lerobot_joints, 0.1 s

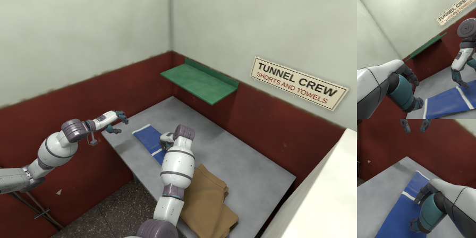R joints 79 12 -41 67 69 -81 -49, 836 36 70, -1 0 -100, 13 99 0, 48, tips 21 23 153, 30 92 154, 6 92 155. L joints 41 30 -11 135 3 -79 32, 693 244 240, 54 5 -84, -84 -8 -54, 38, tips 21 -29 154, 30 -87 155, 6 -87 154. Torso joints 458. Base. Camera 364 -480 952, 55 50 -67, 68 -74 0
{"right_j1.pos": 79.1, "right_j2.pos": 12.3, "right_j3.pos": -41.0, "right_j4.pos": 67.4, "right_j5.pos": 68.6, "right_j6.pos": -81.2, "right_j7.pos": -48.9, "right_grip.pos": 41, "right_thumb_x.pos": 21.4, "right_thumb_y.pos": 23.3, "right_thumb_z.pos": 153.4, "right_index_x.pos": 30.2, "right_index_y.pos": 91.6, "right_index_z.pos": 154.4, "right_middle_x.pos": 6.2, "right_middle_y.pos": 92.4, "right_middle_z.pos": 154.5, "left_j1.pos": 41.1, "left_j2.pos": 30.2, "left_j3.pos": -11.3, "left_j4.pos": 134.8, "left_j5.pos": 3.3, "left_j6.pos": -78.6, "left_j7.pos": 32.1, "left_grip.pos": 32, "left_thumb_x.pos": 21.3, "left_thumb_y.pos": -28.9, "left_thumb_z.pos": 153.7, "left_index_x.pos": 29.8, "left_index_y.pos": -86.7, "left_index_z.pos": 154.7, "left_middle_x.pos": 5.9, "left_middle_y.pos": -87.2, "left_middle_z.pos": 154.1, "t1.pos": 458.2, "forward.pos": 0.0, "left.pos": 0.0, "turn_left.pos": 0.0}

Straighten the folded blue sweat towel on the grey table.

{"right_j1.pos": 79.9, "right_j2.pos": 9.7, "right_j3.pos": -41.7, "right_j4.pos": 65.1, "right_j5.pos": 67.4, "right_j6.pos": -80.1, "right_j7.pos": -48.5, "right_grip.pos": 40, "right_thumb_x.pos": 21.4, "right_thumb_y.pos": 23.9, "right_thumb_z.pos": 153.3, "right_index_x.pos": 30.2, "right_index_y.pos": 91.9, "right_index_z.pos": 154.5, "right_middle_x.pos": 6.2, "right_middle_y.pos": 92.2, "right_middle_z.pos": 154.4, "left_j1.pos": 41.1, "left_j2.pos": 30.2, "left_j3.pos": -11.3, "left_j4.pos": 134.8, "left_j5.pos": 3.4, "left_j6.pos": -78.5, "left_j7.pos": 32.1, "left_grip.pos": 32, "left_thumb_x.pos": 21.2, "left_thumb_y.pos": -29.1, "left_thumb_z.pos": 153.7, "left_index_x.pos": 29.7, "left_index_y.pos": -86.4, "left_index_z.pos": 155.1, "left_middle_x.pos": 5.9, "left_middle_y.pos": -87.2, "left_middle_z.pos": 154.0, "t1.pos": 458.2, "forward.pos": -0.2, "left.pos": 0.0, "turn_left.pos": 0.0}
